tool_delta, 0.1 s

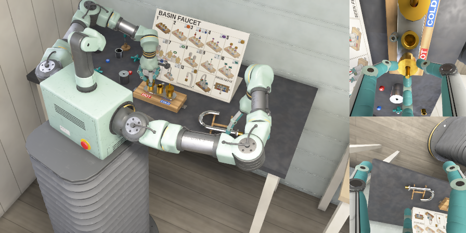R 310 1098 1059, 0 100 0, -80 0 60, 142, tips 0 -82 147, 71 41 147, -71 41 147. L -76 1273 1514, 0 100 0, 16 0 -99, 33, tips 0 27 146, 20 -17 146, -17 -11 144. Base. Camera 2205, 2 71 71, 100 -3 0

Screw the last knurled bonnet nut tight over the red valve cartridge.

R500500500500500500500t500500500 L500500500500500500485t500492497i492511496m505500499 B500500500
